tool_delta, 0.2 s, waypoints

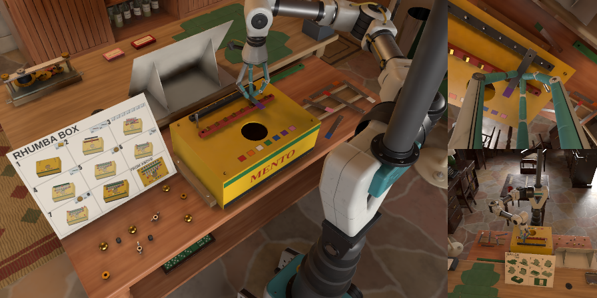R 100 808 959, 0 100 0, 80 0 60, 7, tips 0 -18 198, 4 4 199, -4 4 199. Base. Camera 1759, 0 76 66, 100 0 0

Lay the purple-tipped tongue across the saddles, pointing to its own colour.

R500499510499499500510t500519493i477485488m523485488
